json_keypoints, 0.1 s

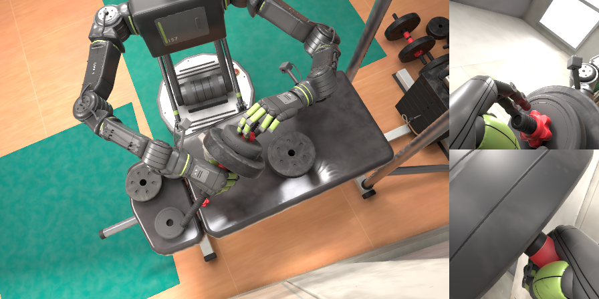R 649 40 309, 1 60 -80, 80 48 37, 0, tips 11 60 113, 21 40 69, 5 38 68, -9 33 66, -18 30 63. L 590 104 430, 44 -75 -49, -3 54 -84, 48, tips 23 -13 124, 24 -80 126, 5 -71 124, -10 -42 58, -22 -41 53. Base. Camera 901 38 1268, -33 -1 -95, 26 96 -10
{"right": {"points": [647.7, -31.7, 404.9, 640.6, 35.4, 305.1, 656.6, 45.0, 312.5], "thumb": [11.4, 59.5, 112.8], "index": [21.0, 39.9, 68.6], "middle": [5.4, 38.4, 68.2], "ring": [-8.9, 32.5, 66.2], "little": [-18.1, 30.0, 63.2]}, "left": {"points": [537.0, 194.6, 489.2, 588.8, 122.6, 401.7, 590.8, 86.4, 458.7], "thumb": [22.8, -13.1, 123.7], "index": [23.5, -80.1, 125.5], "middle": [4.5, -71.1, 124.3], "ring": [-9.6, -41.7, 57.8], "little": [-22.1, -40.8, 52.9]}, "base": [0.0, 0.0, 0.000]}

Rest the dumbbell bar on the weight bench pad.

{"right": {"points": [650.2, -32.0, 411.2, 640.2, 35.0, 311.7, 656.6, 44.5, 318.4], "thumb": [11.6, 87.1, 91.8], "index": [22.1, 40.4, 60.0], "middle": [6.5, 39.5, 59.6], "ring": [-9.3, 33.3, 62.1], "little": [-15.1, 31.7, 57.5]}, "left": {"points": [535.5, 192.9, 489.8, 587.0, 129.1, 389.9, 589.6, 77.1, 470.5], "thumb": [16.2, -4.0, 124.3], "index": [23.5, -89.9, 125.1], "middle": [6.6, -96.7, 123.6], "ring": [-9.6, -40.5, 63.5], "little": [-21.6, -39.9, 57.2]}, "base": [-0.2, 0.1, 0.000]}
